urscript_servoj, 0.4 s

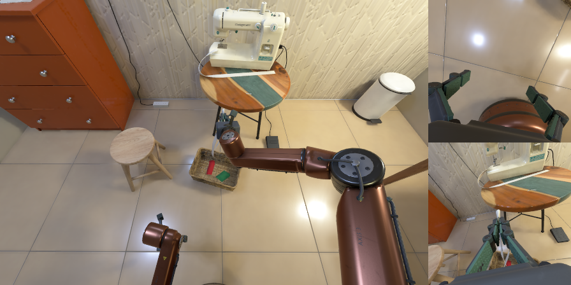R joints 115 46 -107 91 17 -55 111, 972 -45 629, 89 6 -45, 7 -100 0, 3. L joints 12 0 -12 122 -5 -108 13, 460 221 281, 0 0 -100, 0 -100 0, 138. Torso joints 25. Camera 402 0 1276, 54 0 -84, 0 -100 0
servoj([2.0047, 0.8089, -1.8707, 1.5967, 0.3045, -0.9540, 1.9427]) # right
rq_move(250) # right
servoj([0.2122, -0.0045, -0.2023, 2.1357, -0.0808, -1.8884, 0.2281]) # left
rq_move(0) # left
set_torso([0.025])

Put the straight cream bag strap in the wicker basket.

servoj([2.0103, 0.7315, -1.8636, 1.6678, 0.3100, -1.0056, 1.9458]) # right
rq_move(247) # right
